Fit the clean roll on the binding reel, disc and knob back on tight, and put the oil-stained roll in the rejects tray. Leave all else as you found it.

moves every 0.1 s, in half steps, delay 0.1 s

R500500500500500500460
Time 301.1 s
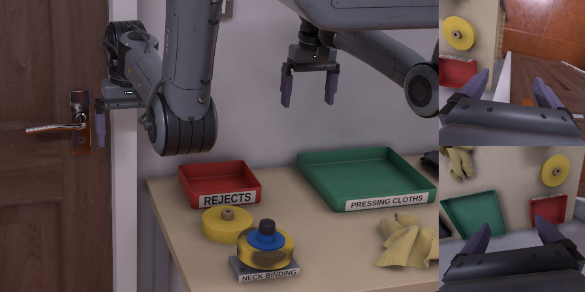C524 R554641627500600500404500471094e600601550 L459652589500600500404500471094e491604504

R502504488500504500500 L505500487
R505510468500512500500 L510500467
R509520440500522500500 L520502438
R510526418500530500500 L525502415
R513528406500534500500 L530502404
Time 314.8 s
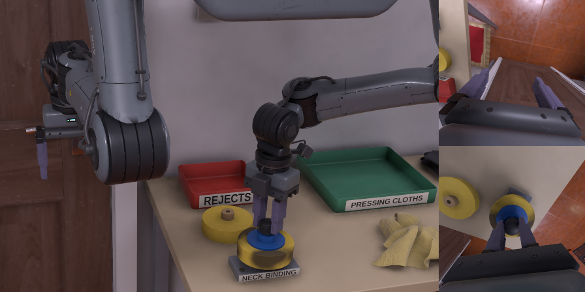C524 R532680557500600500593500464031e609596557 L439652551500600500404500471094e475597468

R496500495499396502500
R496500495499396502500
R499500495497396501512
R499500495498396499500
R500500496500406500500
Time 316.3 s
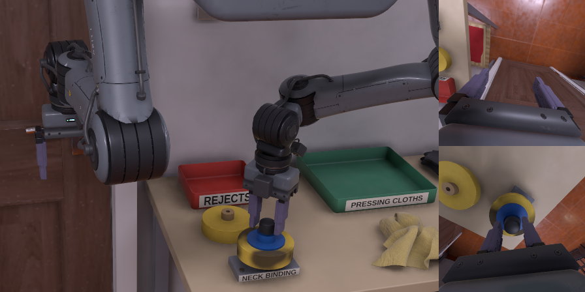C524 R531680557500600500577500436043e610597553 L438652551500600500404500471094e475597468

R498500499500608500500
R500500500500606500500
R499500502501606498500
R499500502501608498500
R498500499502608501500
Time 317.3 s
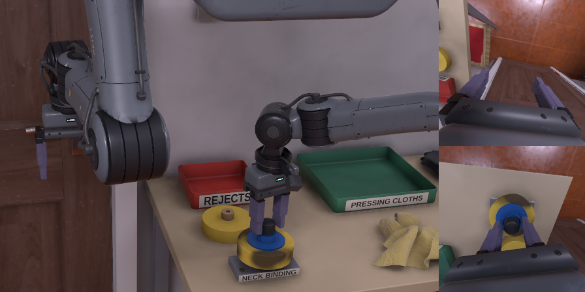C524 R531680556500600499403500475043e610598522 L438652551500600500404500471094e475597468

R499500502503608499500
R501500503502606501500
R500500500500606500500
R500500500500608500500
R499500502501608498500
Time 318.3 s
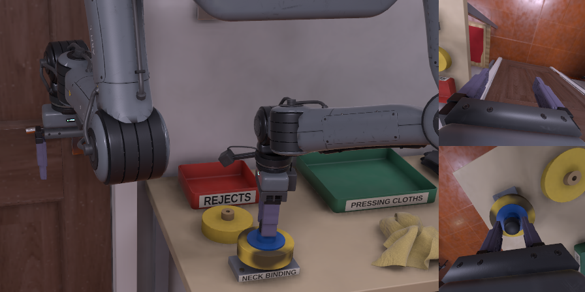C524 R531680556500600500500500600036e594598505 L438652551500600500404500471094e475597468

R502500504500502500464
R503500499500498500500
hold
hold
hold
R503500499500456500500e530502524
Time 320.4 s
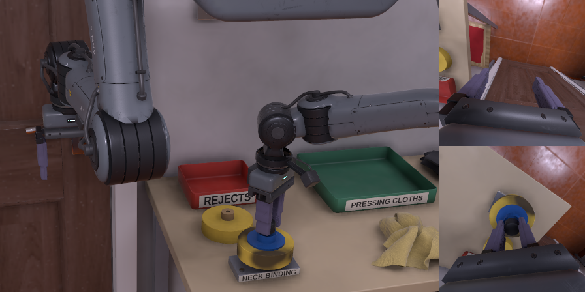C524 R532680556501600500473500404031e612598533 L439652551500600500404500471094e475597468

R493500500501396503500
R493500500501394503500
R494498499502394501500
R494498499499394502500
R494498499499394502500
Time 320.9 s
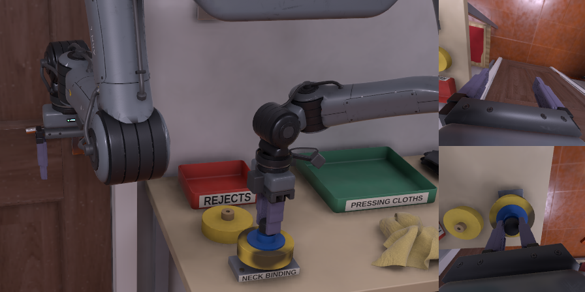C524 R532680557501600500565499424031e610597549 L439652551500600500404500471094e475597468

R495498497499396502500
R495498497499396502500
R496500495499394502500
R496498495499394502500
R498498496499394502512
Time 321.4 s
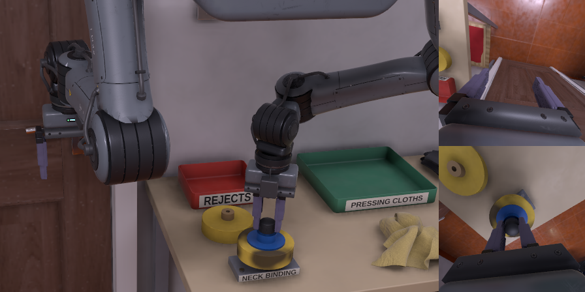C524 R531680557500600500600500502031e606593568 L439652551500600500404500471094e475597468

R498498496498394499500
R500498496498404499500
R500500496499452502500
R502500497499506502500
R501498498500554500500
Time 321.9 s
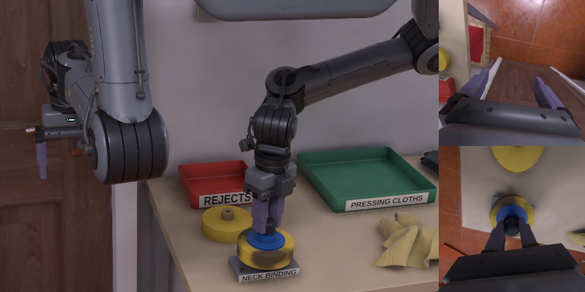C524 R531680556500600500577500564043e603589577 L438652551500600500404500471094e475597468

R499498502500588500500
R500500500500600500500
R502502501500600500500
R500502500500602500500
R500500500500602500500
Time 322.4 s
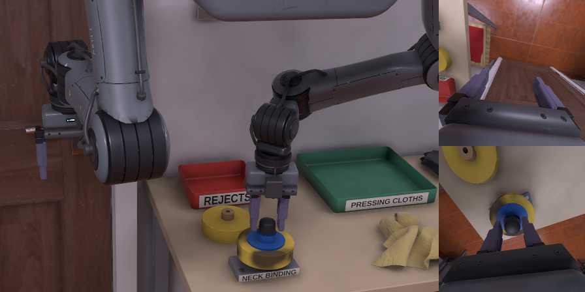C524 R531680556500600500599500488043e608595563 L438652551500600500404500471094e475597468

R500500500500600500500
R500500500500600500500
R500500500501600498500
R500500500501600498500
R498500499502600501500
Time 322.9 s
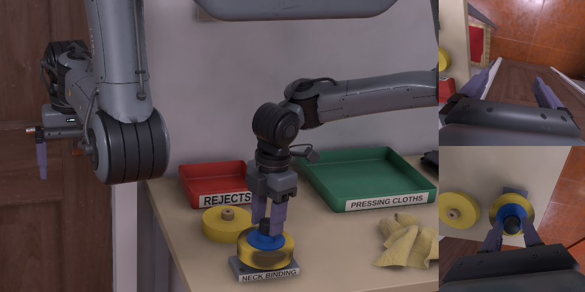C524 R531680556500600499545499411043e611598543 L438652551500600500404500471094e475597468

R500498500502600501500
R499498502500600500500
R500500500500600500500
R498500499502600501500
R500500500503598499500
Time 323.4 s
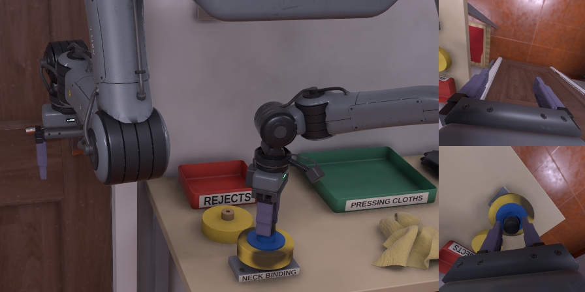C524 R531680556500600499451499413043e612598529 L438652551500600500404500471094e475597468

R499500502500598500500
R499500502500600500500
R500500500500602500500
R500500500502600501500
R500500500503600499500
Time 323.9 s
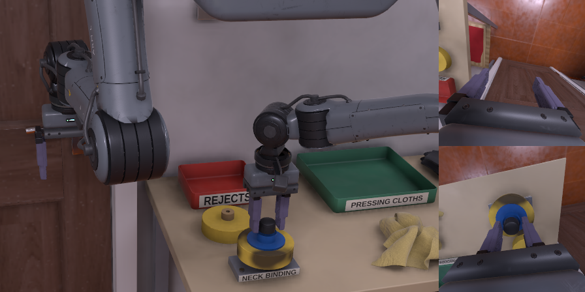C524 R531680556500600500400500500043e609598519 L438652551500600500404500471094e475597468

R500500500501600498500
R500500500500600500500
R500500500500600500460e479502476
R500500500500600500460
R499500502501592498460
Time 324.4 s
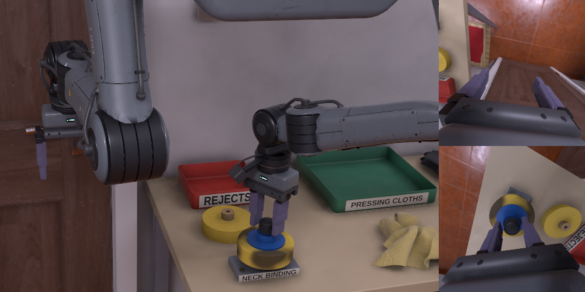C524 R531680556500600500436500577043e603598512 L438652551500600500404500471094e475598468

R500500500501556498500
R499500502500518500461
R502500501500502500500
hold
hold
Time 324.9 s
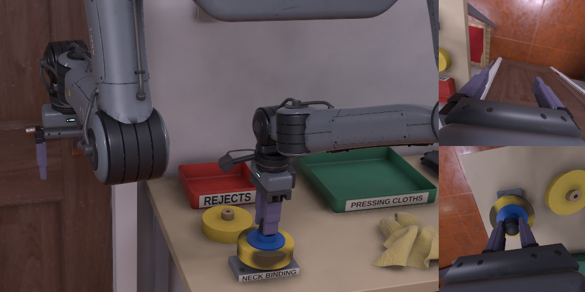C524 R531680556500600500467500594030e600598510 L438652551500600500404500471094e475598468

hold
hold
R502500501500456500500
R502500501500412500500
R502500501502396501500
R501500503502394501500
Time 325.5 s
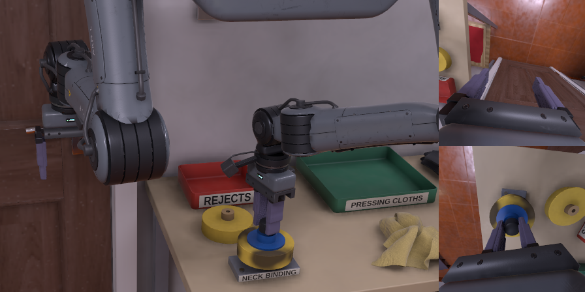C524 R531680556500600499424500565030e605598514 L438652551500600500404500471094e475598468

R501500503502396501500
R500500504502396501500
R500500504502396501500
R498500503502396501500
R498500503502394501500
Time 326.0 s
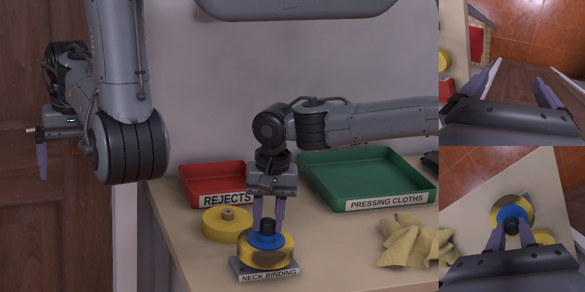C524 R531680556500600500402500482030e611598522 L439652551500600500404500471094e475598468

R495500504502394501500e508500542
R495500504499396502500
R495500504499396502500e502502545
R495500501501394503500
R495500501499396502500
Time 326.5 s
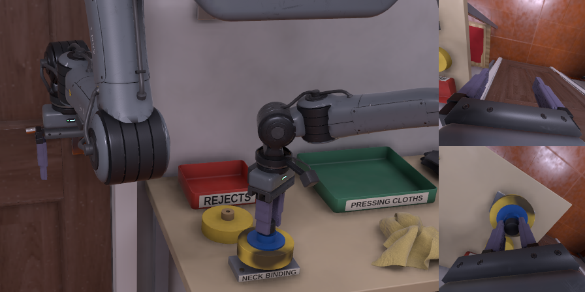C524 R532680556501600500462500408030e612598534 L439652551500600500404500471094e475597468

R493500500499396502500
R493500500499394502500
R494498499499394502500
R494498499499396502500
R494496499499396502500
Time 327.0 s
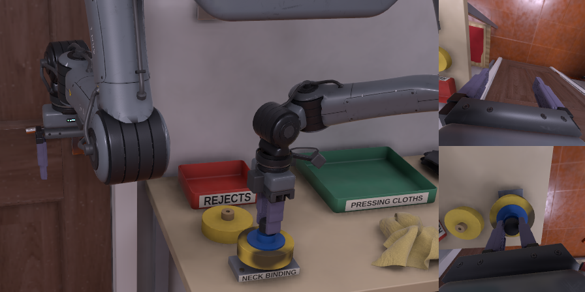C524 R532680557500600501564500423030e611597550 L439652551500600500404500471094e475597468

R495494497497394501500
R495494497498394499500
R497498498500396500500
R498498496499396502500
R498498496498396499500
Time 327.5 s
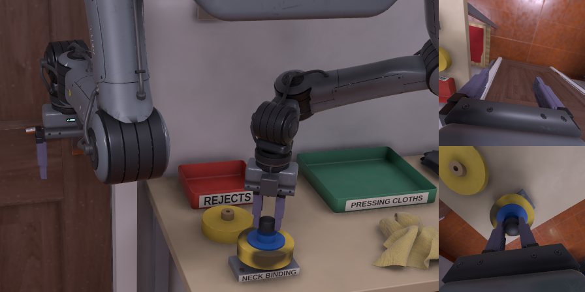C524 R531679557500600501600500503030e607592569 L438652551500600500404500471094e475597468

R499500497498398499500
R499500497500406500500
R501500498500442500500
R501500498500480500500
hold
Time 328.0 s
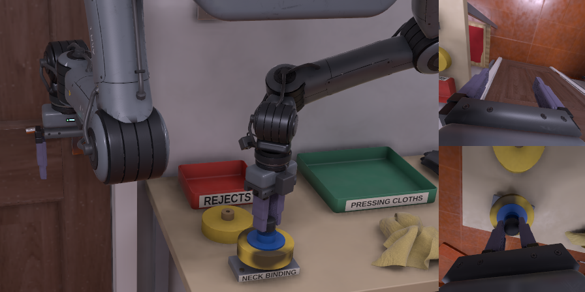C524 R531679557500600500570500571030e602588579 L438652551500600500404500471094e475597468

hold
R501480498
R502460501498498499500
R510460510500494500500
R521474524500488500500
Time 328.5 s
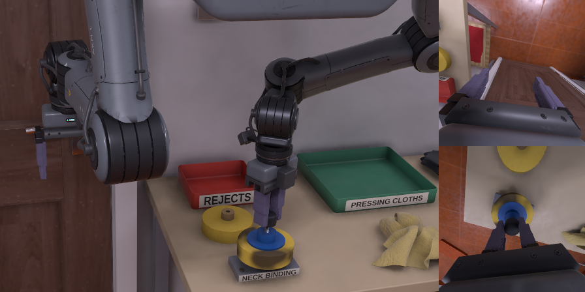C524 R532672557500600500569500573030e603587580 L438652551500600500404500471094e475597468

R535500539500480500500
R546526549500472500500
R553540556500468500500
R556544560500466500500
R556552560500466500500
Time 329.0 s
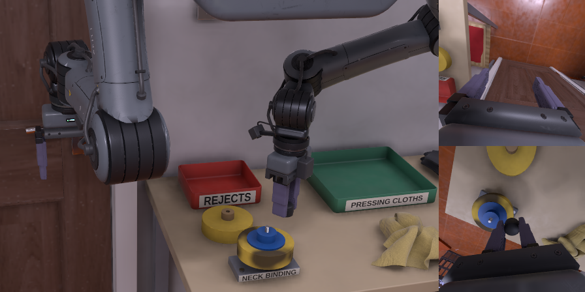C524 R545679571500600500547500588030e614579585 L438652551500600500404500471094e475597468

R553560553500468500500
R539574541499476502500
R525582526499484502500
R510572510502492501500
R502552501502496501524
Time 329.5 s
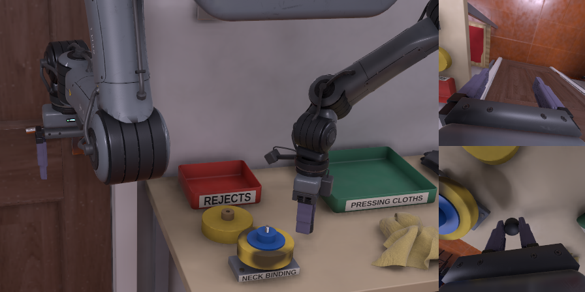C524 R554699580500600500529500596030e613579585 L438652551500600500404500471094e475597468

R501530498
R499514502
hold
hold
hold
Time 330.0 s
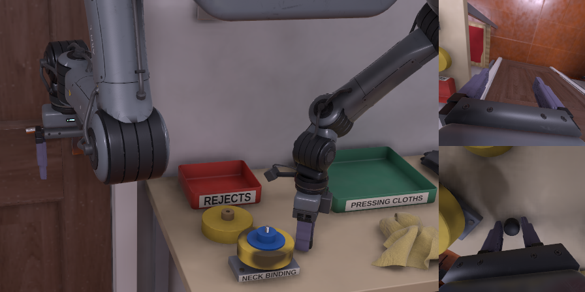C524 R554703580500600500528500596054e611581585 L438652551500600500404500471094e475597468

hold
R500500500
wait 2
R500478500
R500456500
R502440501
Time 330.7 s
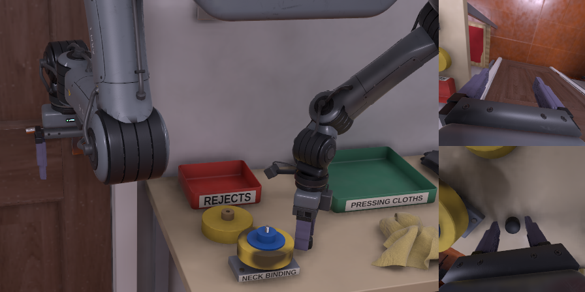C524 R554698580500600500528500596054e613579585 L438652551500600500404500471094e475597468

R498430499500502500500
R494428494500504500500
R487430486500508500500
R472444468498518499500
R455458454498528499500
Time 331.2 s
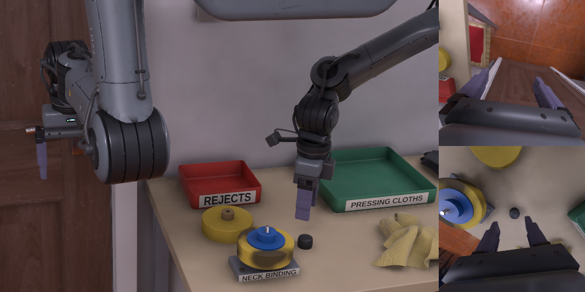C524 R551680577500600500536500593054e619574587 L439652551500600500404500471094e475597468

R445466443500532500500
R444470440501534498500
R444476440501534498500
R447484444500532500500
R459510456498526499500
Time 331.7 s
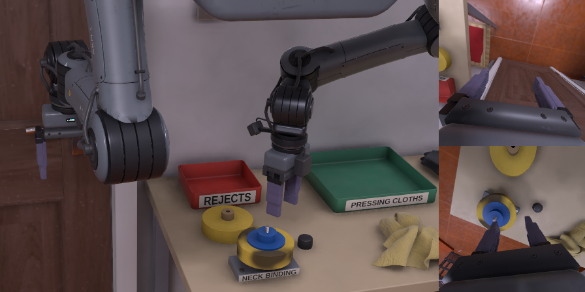C524 R536672561500600500563500578054e607584582 L438652551500600500404500471094e475597468

R472536468498520499500
R485550482500512500500
R493552492500504500479
R498540499
R499524502
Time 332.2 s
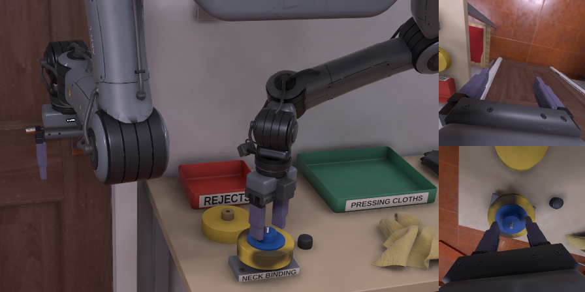C524 R531684556501600500570500571051e601589579 L438652551500600500404500471094e475597468

R502512501
hold
hold
R500504500502500501494
hold
R500504500500500500500
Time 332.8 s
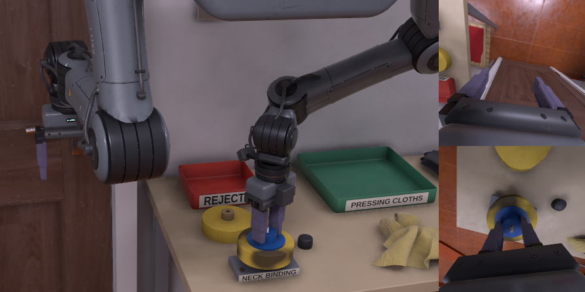C524 R531685557500600500570500571038e602589579 L439652551500600500404500471094e475597468

hold
hold
R500482500
R501458498
R500438500
R501430503
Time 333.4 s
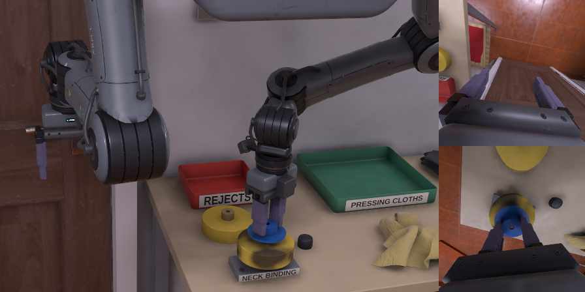C524 R531676556500600500570500571038e603588579 L438652551500600500404500471094e475597468

R503438511500496500500e492490518
R507454520500492500500e488478537
R511486541499486497500e498470543
R516518557498480499500e513468533
R518538573500472500500
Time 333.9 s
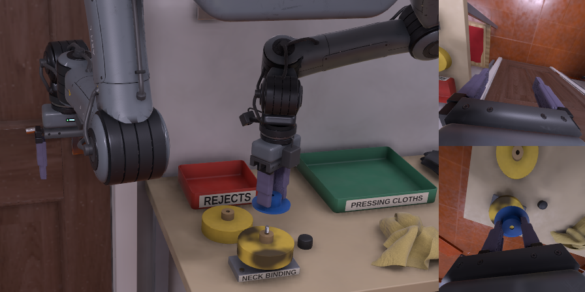C524 R534670567500600500560500580038e603582587 L438652551500600500404500471094e475597468

R522550582500468500500
R522554586499468502500
R523554589501468503500
R524554587502466501500
R521556584500466500500
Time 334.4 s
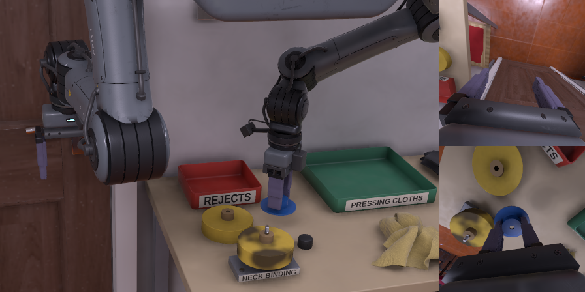C524 R540684588500600500535500594038e606576592 L439652551500600500404500471094e475598468

R519562575500470500500
R515564562502476501500
R510560535502486501500
R504550514500494500516
R502532501
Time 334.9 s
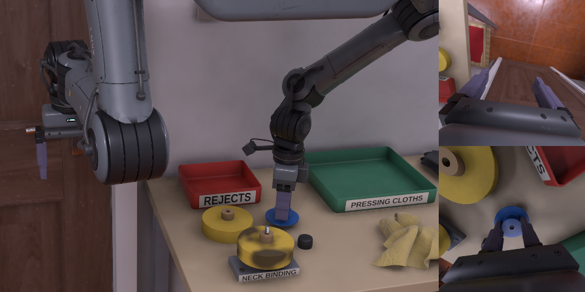C524 R544700602500600500517500599038e598579593 L438652551500600500404500471094e475598468

R501514498
hold
hold
hold
hold
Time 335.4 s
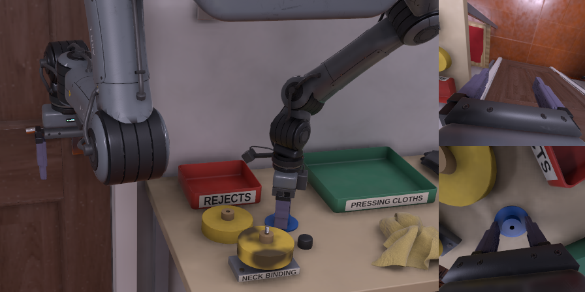C524 R544702602500600500517500599054e597579593 L438652551500600500404500471094e475598468

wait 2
R500478500
R498452499
R498436492500498500500
R495432476500496500500
R487434451500492500500
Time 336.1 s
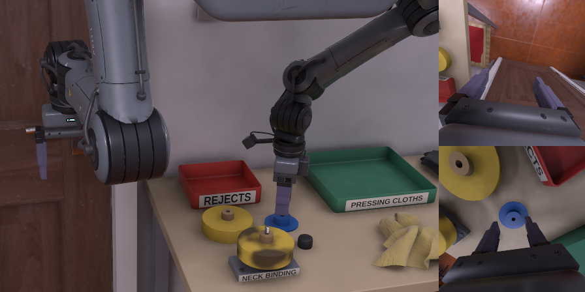C524 R543689599500600500515500599054e604574595 L438652551500600500404500471094e475598468

R481442429500486500500
R476452413500482500500
R475462403500480500500
R473466399498480499500
R473466399498482499500
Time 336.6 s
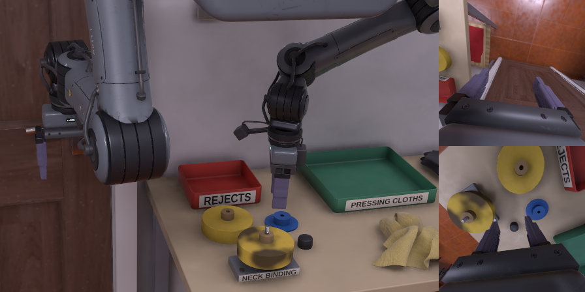C524 R536675573500600500497500600054e603575595 L438652551500600500404500471094e475598468

R474472409500482500500
R480484419500484500500
R484512443498488499500
R491542467
R496556486500498500500
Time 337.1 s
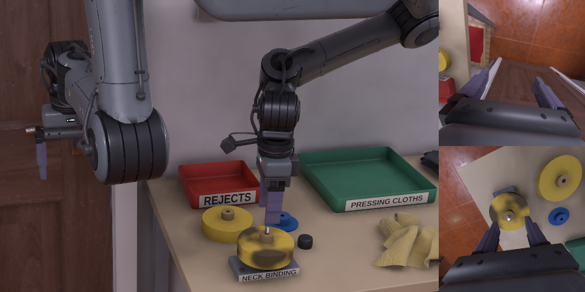C524 R531676557500600500487500599054e596581591 L438652551500600500404500471094e475598468

R500558496500498500468
R502544501
R499526502
R500512500
hold
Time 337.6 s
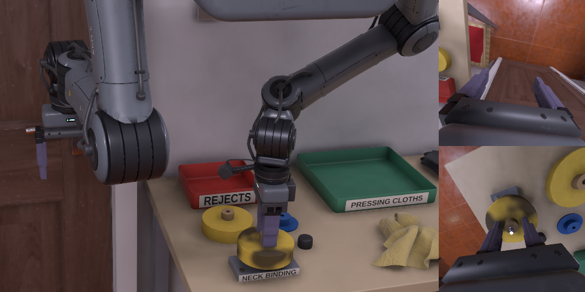C524 R531686556500600500486500599027e594584589 L438652551500600500404500471094e475598468

hold
hold
hold
R500478500500500500494
R500456500
R499440502
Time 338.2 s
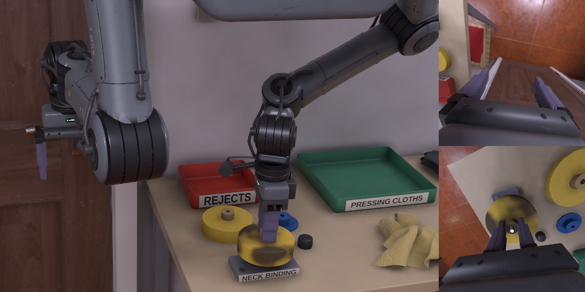C524 R532680556500600500486500599027e595583590 L438652551500600500404500471094e475598468

R500430500
R500426500
R499430502e487480523
R496448511e476470534
R493466524e473464540
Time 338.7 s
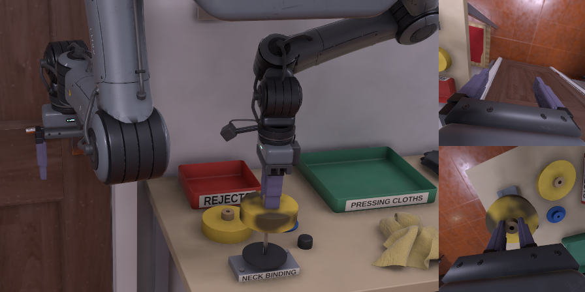C524 R531663558500600500486500599027e593577595 L438652551500600500404500471094e475597468

R486490545e481464537
R478508566e491470527
R476518583e496478519
R473522591e497482514
R471522594e490484513
